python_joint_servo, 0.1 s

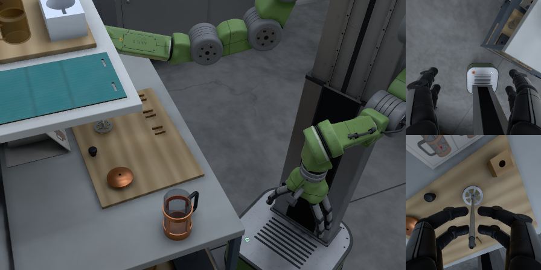R joints 41 16 46 41 133 129 -124, 471 -542 958, 0 -1 -100, -81 -59 0, 14, tips 19 -15 131, 18 15 130, -18 15 130, -18 -14 130. L joints -8 -33 81 65 123 145 -141, 435 144 987, 1 -1 -100, -2 -100 1, 126, tips 18 74 147, 18 -74 147, -18 -74 147, -18 74 147. Torso joints 796. Base. Camera 1134 373 1901, -57 -44 -69, -65 76 4
right.servo_j([0.723, 0.279, 0.809, 0.718, 2.330, 2.255, -2.168])
right.gripper.move(0.014)
right.move_thumb(0.019, -0.015, 0.131)
right.move_index(0.018, 0.015, 0.130)
right.move_middle(-0.018, 0.015, 0.130)
right.move_ring(-0.018, -0.014, 0.130)
left.servo_j([-0.139, -0.577, 1.412, 1.128, 2.144, 2.536, -2.454])
left.gripper.move(0.126)
left.move_thumb(0.018, 0.074, 0.147)
left.move_index(0.018, -0.074, 0.147)
left.move_middle(-0.018, -0.074, 0.147)
left.move_ring(-0.018, 0.074, 0.147)
torso.move(0.796)
base.move(0.000, 0.000, 0.000)

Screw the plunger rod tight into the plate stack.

right.servo_j([0.737, 0.271, 0.872, 0.635, 2.350, 2.217, -2.642])
right.move_thumb(0.019, -0.015, 0.130)
